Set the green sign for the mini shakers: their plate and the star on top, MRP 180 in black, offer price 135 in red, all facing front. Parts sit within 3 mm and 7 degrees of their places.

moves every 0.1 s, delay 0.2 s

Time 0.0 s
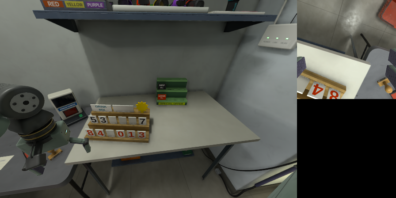C534 R429589289500600500410500456120e418548202

hold
B500499501
B500496502
B500492505
B499489507
B499485510
B499481512
B500477515
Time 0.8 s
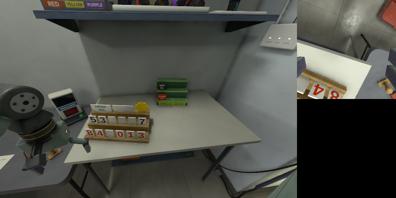C534 R429589289500600500410500456120e418548202

B500474516
B499472518
B499468521
B499466522
B499464523
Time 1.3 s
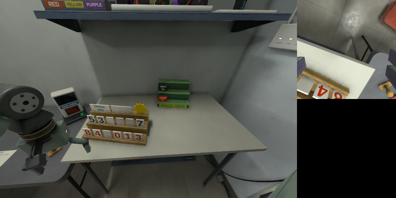C534 R430589289500600500410500456120e419548202

B499462525
B499460526
B499458527
B500457527
B500455529
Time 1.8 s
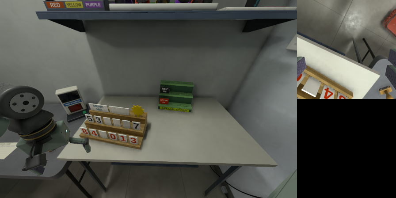C534 R430589289500600500410500456120e419548202

B499455529
B499455529
B499456529
B499456528
B499456529
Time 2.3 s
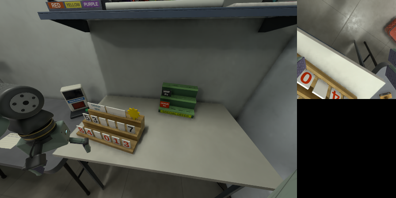C534 R429589289500600500410500456120e418548202

B500458527
B500459526
B499460525
B499463524
B499465524
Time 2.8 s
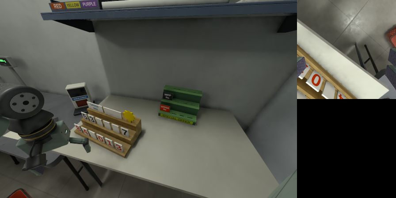C534 R430589289500600500410500456120e419548202

B499467522
B499470519
B499473517
B500476516
B500479513
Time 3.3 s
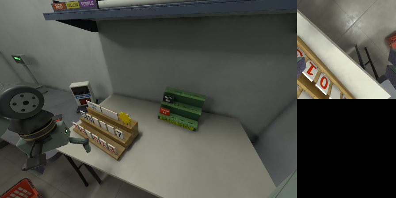C534 R429589289500600500410500456120e418548202

B499483511
B499487509
B500491506
B500494503
hold
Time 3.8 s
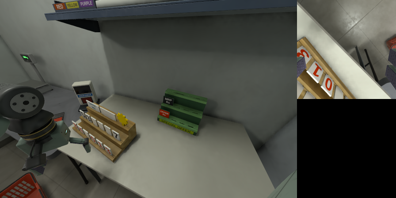C534 R429589289500600500410500456120e418548202

hold
hold
hold
hold
R501498504500500500460
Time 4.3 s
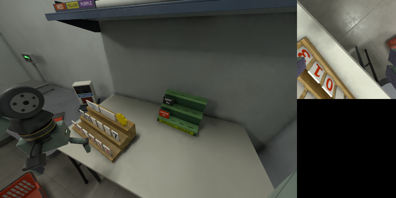C534 R430589289500600500410500456120e419548202

R502495510500499500460
R504491519500498500460
R506487528500496500460e490492532
R508483539500491500460e486493546
R509480547500486500460e486495555
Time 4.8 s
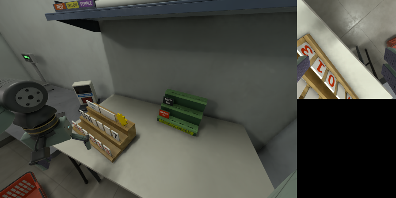C534 R430587294500600500411500454107e417545206

R511478553500483500460e494486559
R512480556500482500460
R512482557501481501460e504485558
R511486558501481501462e505492559
R510496555501483500500e505501556
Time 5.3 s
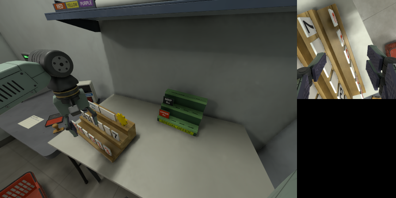C534 R435576319501600499425500434062e413538235

R510505551501486500500e505508551
R508514541501491500500e504511539
R505520530501495501500
R502519515
R501513505
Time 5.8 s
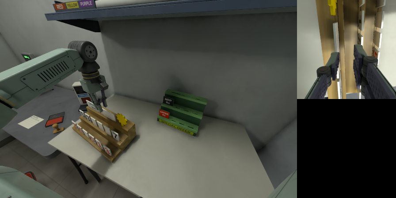C534 R441575347501600499447499415024e416539264

R500507501
hold
hold
hold
R499505500
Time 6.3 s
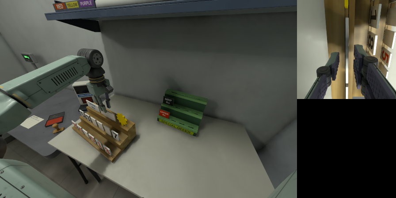C534 R441581351500600500448500415024e415541268

R499511499500500499500
R499515499
R500517500
R500516500
R500512500
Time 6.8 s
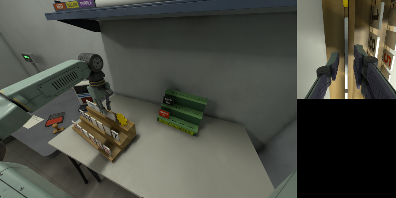C534 R441586351500600500448500415024e414543267

hold
hold
R500500500500500500476
hold
hold
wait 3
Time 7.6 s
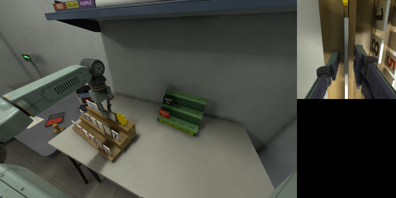C534 R441590351500600500448500415024e413546267

hold
hold
hold
hold
hold
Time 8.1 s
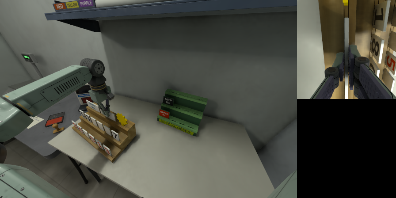C534 R441590351500600500448500415005e413546267

hold
hold
hold
hold
hold
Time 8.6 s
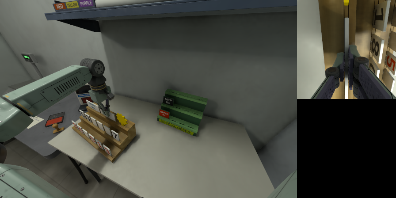C534 R441590351500600500448500415004e413546267

R500495500
R500490500
R501485501
R503481503500499500500
R509477511500497500500
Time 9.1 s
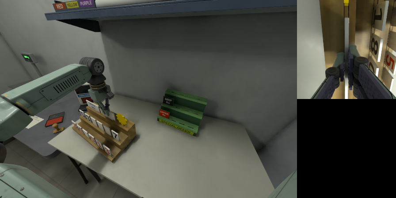C534 R441588351500600500448500415004e413545267

R518475519500494500500
R530476524500484501500
R538478525500473501500e523489533
R540483521501466500500e520493529
R537489517501464499500e516498525
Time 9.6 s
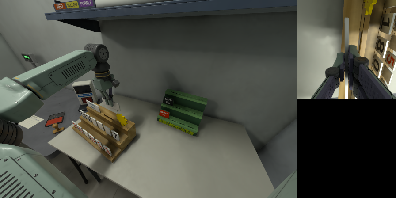C534 R449576358500600500459500409004e421538276

R534491513500462499500e517496521
R534493511500461499500e517498520
R535494510501461500500e516498518
R536494510501461500500e517500520
R536494509500461500500e518499519
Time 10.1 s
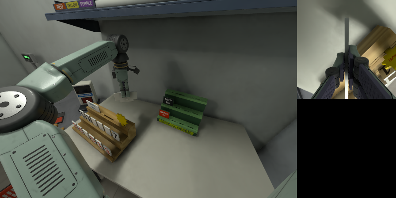C534 R468570368501600500525500403004e430536290

R536496508500461499500e519497517
R535496508501460500500e519500517
R535496508501461500500e521498516
R535496507501462500500e522500517
R536496507501461500500e523499516
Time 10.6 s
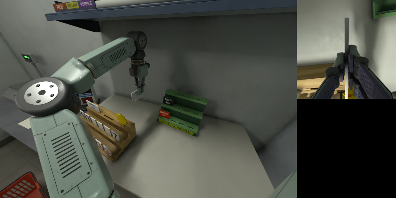C534 R488567373500600501583500444004e441535300

R535498507501461500500e525496514
R535497507500461499500e525500516
R535496506501462499500e526501515
R535496507501462500500
R537495507501462501500
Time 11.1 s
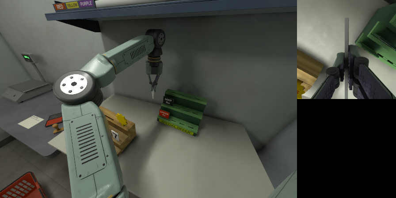C534 R507565377499600502599501513004e454534309

R539494507500462500500
R543495508501464500500
R547496510501468500500
R547498509501477500500
R539501507501488500500
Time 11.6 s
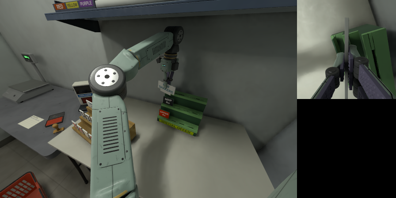C534 R527563381498600501568501573004e473531315

R525504505501495500500
R514506503
R505504502
hold
R500500500
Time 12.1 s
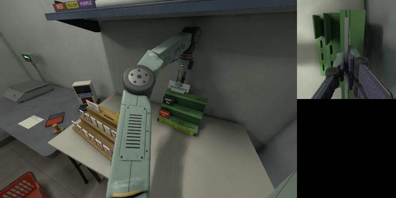C534 R545564385497600501549500587004e492533319

hold
hold
R500503500
R499505500
R499507500
R500507500
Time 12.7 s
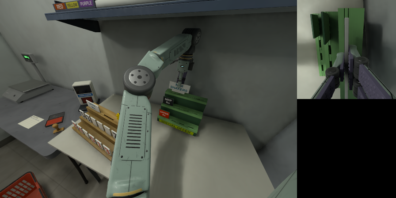C534 R545565385497600501550500587004e492534319

R501505499500499500500
R502503499
R501504500499500499500
R499506500499500498500
R499506500499500498500
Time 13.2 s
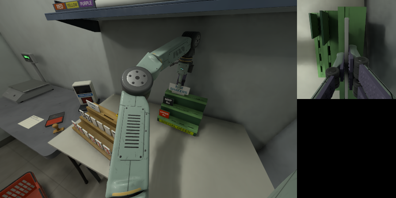C534 R545568385497600501549500587004e490534320

R499505500
hold
hold
hold
R500500500500500500510
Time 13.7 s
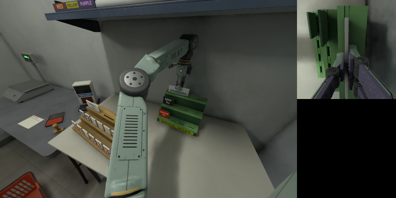C534 R545570385499600500549500587004e488536320

R500500500500500500507
hold
hold
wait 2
R500495500
R499488500
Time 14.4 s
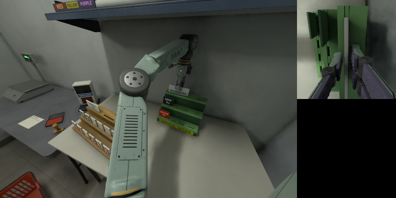C534 R545570385499600500549500587013e488536320

R499481500
R497477498
R490481494
R480489489
R466497483
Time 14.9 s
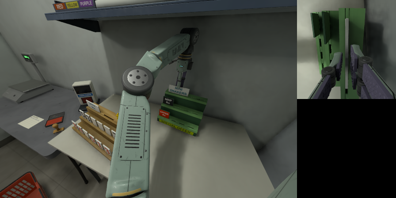C534 R544563385499600500549500587013e491533319

R457502477500500501511e443497488
R450508472501501502500e435507488
R448513470501501503500e436508482
R445515468501501504500e439504474
R445513467501500504500e444502468
